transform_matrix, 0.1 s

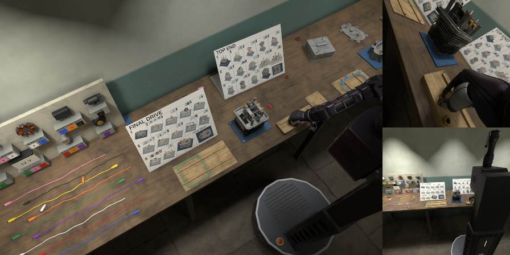R 368 -84 39, 0 0 -100, 87 49 0, 3, tips 13 29 105, 13 52 105, 6 37 63, -9 34 55, -18 32 50. Base. Camera -44 699 1407, 44 -20 -88, -49 -87 -5
matrix: -0.493 0.870 -0.004 0.368 0.870 0.493 -0.002 -0.084 0.000 -0.004 -1.000 0.039; gripper: 0.003; thumb: 0.013 0.029 0.105; index: 0.013 0.052 0.105; middle: 0.006 0.037 0.063; ring: -0.009 0.034 0.055; little: -0.018 0.032 0.050
base: 0.000 0.000 0.000

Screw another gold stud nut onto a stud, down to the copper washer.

matrix: -0.493 0.870 -0.003 0.368 0.870 0.493 -0.002 -0.084 0.000 -0.004 -1.000 0.038; gripper: 0.000; thumb: 0.013 0.035 0.102; index: 0.014 0.046 0.103; middle: 0.006 0.037 0.061; ring: -0.009 0.034 0.053; little: -0.018 0.033 0.048
